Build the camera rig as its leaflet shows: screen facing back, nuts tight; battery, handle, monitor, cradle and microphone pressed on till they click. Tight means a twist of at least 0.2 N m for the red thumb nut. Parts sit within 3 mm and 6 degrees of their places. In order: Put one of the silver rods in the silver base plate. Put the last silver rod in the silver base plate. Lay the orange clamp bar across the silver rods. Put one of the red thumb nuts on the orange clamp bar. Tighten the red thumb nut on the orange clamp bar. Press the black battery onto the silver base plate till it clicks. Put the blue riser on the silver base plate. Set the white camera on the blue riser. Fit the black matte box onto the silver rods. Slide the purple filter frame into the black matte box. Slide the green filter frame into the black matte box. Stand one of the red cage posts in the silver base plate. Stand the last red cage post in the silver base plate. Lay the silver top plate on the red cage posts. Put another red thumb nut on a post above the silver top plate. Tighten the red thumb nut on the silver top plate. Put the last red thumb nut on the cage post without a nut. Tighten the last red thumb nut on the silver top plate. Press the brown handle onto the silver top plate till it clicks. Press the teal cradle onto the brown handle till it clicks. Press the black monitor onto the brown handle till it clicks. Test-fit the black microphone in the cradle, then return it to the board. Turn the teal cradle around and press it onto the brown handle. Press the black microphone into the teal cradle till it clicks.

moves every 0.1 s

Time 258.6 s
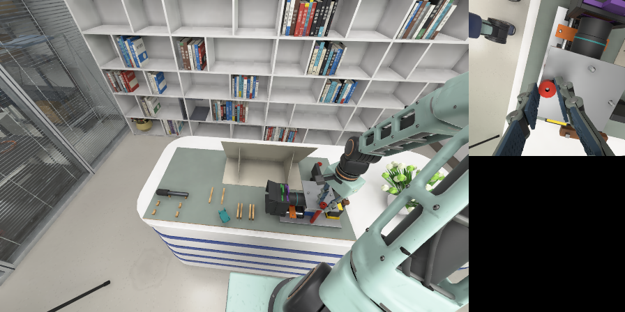C547 R589654327500600500458500591025e573514277

hold
R501500500
hold
R501500500500503500500
R501500500500521500500
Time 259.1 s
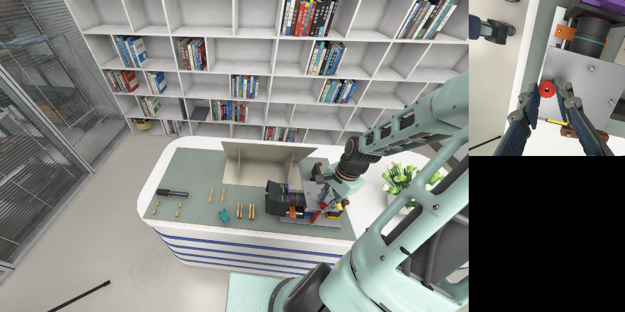C547 R589654328500600500464500593024e573514277

R501500500500540500500
R501500500500549500500
R501500500500550500500
R501500499500551500500
R501500499500551500500
